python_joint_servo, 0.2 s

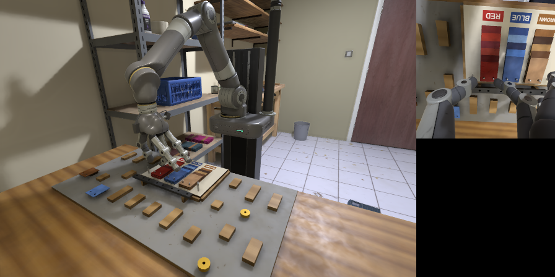R joints 18 25 15 104 -25 63 -107, 577 -53 96, -3 0 -100, -1 100 0, 35, tips 0 -30 176, 30 124 157, 0 28 178, -30 124 157. Torso joints 663. Base. Camera 1014 457 408, -79 -51 -35, -53 85 -3
arm.servo_j([0.307, 0.438, 0.256, 1.812, -0.440, 1.103, -1.869])
arm.gripper.move(0.035)
arm.move_thumb(0.000, -0.030, 0.176)
arm.move_index(0.030, 0.124, 0.157)
arm.move_middle(0.000, 0.028, 0.178)
arm.move_ring(-0.030, 0.124, 0.157)
torso.move(0.663)
base.move(0.000, 0.000, 0.000)

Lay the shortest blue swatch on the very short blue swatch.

arm.servo_j([0.324, 0.513, 0.244, 1.669, -0.470, 1.178, -1.934])
arm.move_middle(0.000, 0.027, 0.178)
